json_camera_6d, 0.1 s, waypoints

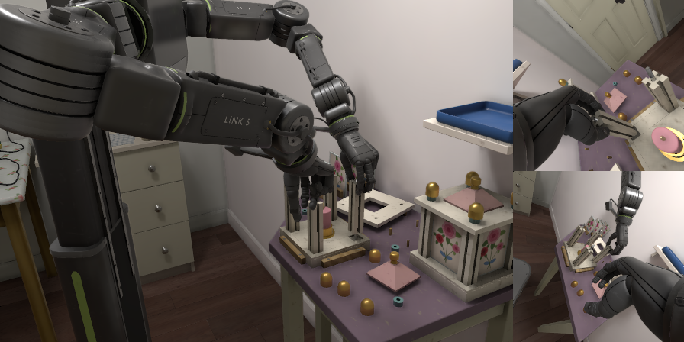R 76 61 732, 6 92 38, 48 -36 80, 33, tips 13 16 105, 20 62 105, 5 62 105, -8 34 56, -17 33 50. L 215 34 957, 14 91 39, -41 -31 86, 18, tips 11 -24 104, 19 -54 105, 5 -55 104, -8 -36 47, -18 -35 43. Base. Camera 555, -6 -93 -37
{"right": {"position": [0.076, 0.061, 0.732], "rotation": [-0.875, -0.129, 0.466, 0.480, -0.360, 0.800], "gripper": 0.033, "thumb": [0.013, 0.016, 0.105], "index": [0.020, 0.062, 0.105], "middle": [0.005, 0.062, 0.105], "ring": [-0.008, 0.034, 0.056], "little": [-0.017, 0.033, 0.050]}, "left": {"position": [0.215, 0.034, 0.957], "rotation": [-0.900, 0.280, -0.334, -0.413, -0.305, 0.858], "gripper": 0.018, "thumb": [0.011, -0.024, 0.104], "index": [0.019, -0.054, 0.105], "middle": [0.005, -0.055, 0.104], "ring": [-0.008, -0.036, 0.047], "little": [-0.018, -0.035, 0.043]}, "base": [0.000, 0.000, 0.000]}

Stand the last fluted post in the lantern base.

{"right": {"position": [0.076, 0.061, 0.732], "rotation": [-0.879, -0.128, 0.459, 0.472, -0.362, 0.804], "gripper": 0.033, "thumb": [0.013, 0.016, 0.105], "index": [0.020, 0.062, 0.105], "middle": [0.005, 0.062, 0.105], "ring": [-0.008, 0.034, 0.056], "little": [-0.017, 0.033, 0.050]}, "left": {"position": [0.215, 0.050, 0.963], "rotation": [-0.899, 0.290, -0.328, -0.412, -0.305, 0.859], "gripper": 0.004, "thumb": [0.014, -0.045, 0.097], "index": [0.018, -0.042, 0.101], "middle": [0.005, -0.045, 0.101], "ring": [-0.008, -0.036, 0.046], "little": [-0.018, -0.034, 0.043]}, "base": [0.000, 0.001, 0.000]}
